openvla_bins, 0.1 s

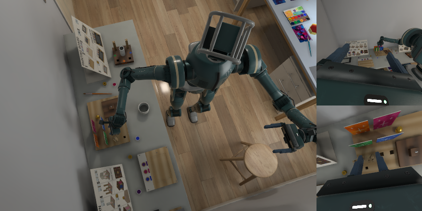R -309 158 1420, -41 37 83, -26 -92 29, 36. L 522 153 1009, -100 10 1, -8 -85 52, 110. Base. Camera 1571, 3 -30 -95

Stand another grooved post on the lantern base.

128 129 129 128 128 128 84 128 128 128 128 128 128 255 128 128 128
